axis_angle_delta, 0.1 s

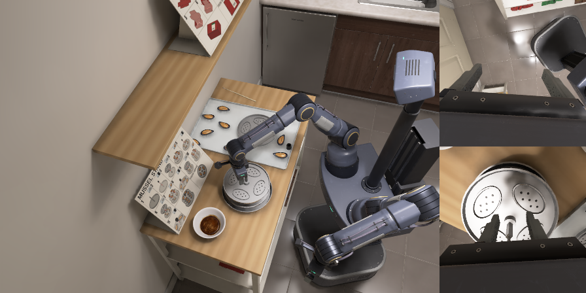R 574 -115 138, 0 0 -100, 16 -99 -1, 48. L 377 344 180, 6 -6 -100, -70 -71 0, 110. Base. Camera 664 682 1503, -2 -59 -81, -98 16 -10

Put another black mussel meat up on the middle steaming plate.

right position: 0.2 -4.5 0.7; rotation: 0.02 -0.06 -1.00 7.0
left position: -0.1 -0.1 0.0; rotation: 1.00 -0.07 0.01 0.1
base: 0.0 0.0 0.0
